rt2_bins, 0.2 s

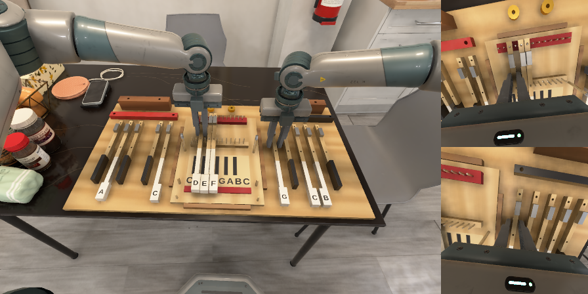R 581 -158 31, -1 0 -100, 1 -100 0, 23. L 599 81 57, -1 1 -100, 1 -100 -1, 11. Base. Head 2 51. Camera 132 2 564, 62 2 -78, 4 -100 0

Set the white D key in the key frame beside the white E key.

0 128 128 128 128 127 128 254 128 129 128 128 128 128 212 128 128 128 128 128
